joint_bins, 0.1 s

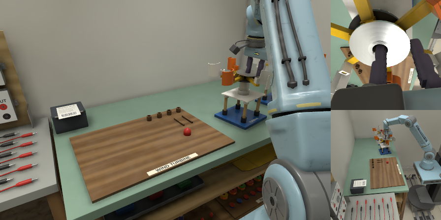R joints 27 34 -22 80 -5 78 8, 506 -364 205, 7 1 -100, -99 -15 -7, 31. Torso joints 504. Base. Camera -38 291 417, 80 -43 -42, -48 -87 -3

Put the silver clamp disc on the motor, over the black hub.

128 128 129 128 128 128 126 146 128 128 128 128
